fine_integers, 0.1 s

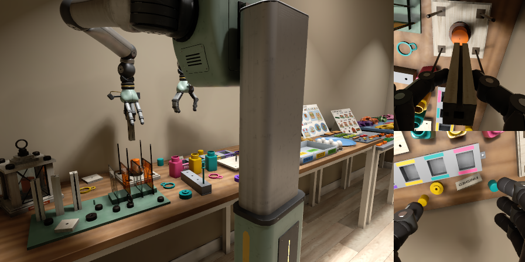R 505 -197 328, 0 0 -100, 27 96 0, 84, tips 0 -51 145, 23 49 147, 0 51 147, -23 49 147. L 567 91 289, -1 0 -100, 100 -8 -1, 17, tips 0 19 144, 23 -83 143, 0 -16 145, -23 -83 143. Base. Camera -416 543 426, 74 -65 -18, -66 -75 -2
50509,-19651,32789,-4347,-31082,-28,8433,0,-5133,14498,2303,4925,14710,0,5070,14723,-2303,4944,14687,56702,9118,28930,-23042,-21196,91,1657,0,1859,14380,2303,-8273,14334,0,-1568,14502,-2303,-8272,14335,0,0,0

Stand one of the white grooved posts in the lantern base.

50483,-19715,32794,-4347,-31084,-37,8443,0,-5169,14495,2303,4902,14706,0,5072,14726,-2303,4921,14683,59660,4356,28950,-23035,-21344,-21,188,0,-1189,12728,2303,-8229,14358,0,2598,11797,-2303,-8228,14359,26,16,2
